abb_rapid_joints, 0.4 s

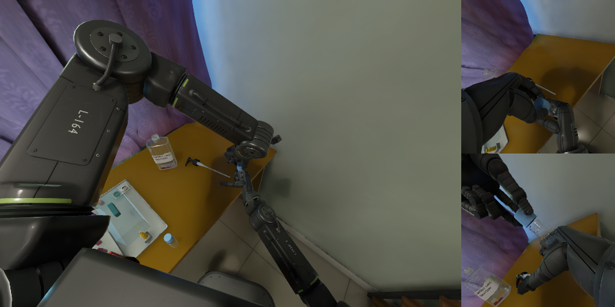R joints 6 8 -44 92 -53 -7 147, 477 116 870, 26 96 -8, 97 -25 6, 29, tips 13 -12 103, 17 31 56, 5 30 55, -9 27 50, -20 33 46. L joints 113 15 -126 110 81 -77 144, 473 73 943, -6 -13 -99, -64 -76 14, 16, tips 12 -24 104, 20 -52 105, 5 -53 105, -9 -36 47, -18 -35 43. Torso joints 730. Base. Head 14 49. Camera 129 20 1398, 64 16 -75, 25 -97 0
T_ROB_R: MoveAbsJ [6.3,7.6,-44.3,92.4,-52.7,-6.9,147.2], vmax, fine, tool0;
T_ROB_R: g_MoveTo 29.3;
T_ROB_R: Set_thumb [12.8,-11.8,102.7];
T_ROB_R: Set_index [16.7,30.7,56.0];
T_ROB_R: Set_middle [4.8,29.5,55.0];
T_ROB_R: Set_ring [-9.2,26.9,49.8];
T_ROB_R: Set_little [-19.8,33.0,46.0];
T_ROB_L: MoveAbsJ [112.6,15.4,-126.3,110.4,80.7,-76.6,143.8], vmax, fine, tool0;
T_ROB_L: g_MoveTo 16.0;
T_ROB_L: Set_thumb [12.2,-24.0,104.2];
T_ROB_L: Set_index [20.0,-51.9,105.5];
T_ROB_L: Set_middle [4.6,-53.4,104.7];
T_ROB_L: Set_ring [-8.8,-35.7,46.8];
T_ROB_L: Set_little [-18.3,-34.9,42.7];
Set_torso [730.2];
Set_base [0.0,0.0,0.0];
Set_head [14.4,48.6];

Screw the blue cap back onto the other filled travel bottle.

T_ROB_R: MoveAbsJ [6.2,7.5,-44.2,92.3,-52.8,-6.7,147.2], vmax, fine, tool0;
T_ROB_R: g_MoveTo 34.0;
T_ROB_R: Set_thumb [12.7,-11.9,103.0];
T_ROB_R: Set_index [16.8,35.0,50.6];
T_ROB_R: Set_middle [4.4,35.2,51.3];
T_ROB_R: Set_ring [-10.2,31.0,43.2];
T_ROB_R: Set_little [-16.1,33.4,45.8];
T_ROB_L: MoveAbsJ [112.5,15.0,-127.0,109.8,80.8,-75.7,143.7], vmax, fine, tool0;
T_ROB_L: g_MoveTo 1.4;
T_ROB_L: Set_thumb [14.3,-41.6,98.6];
T_ROB_L: Set_index [18.2,-41.2,101.8];
T_ROB_L: Set_middle [4.5,-46.5,102.0];
T_ROB_L: Set_ring [-8.5,-35.4,47.0];
T_ROB_L: Set_little [-18.0,-34.9,42.7];
Set_head [14.2,48.6];
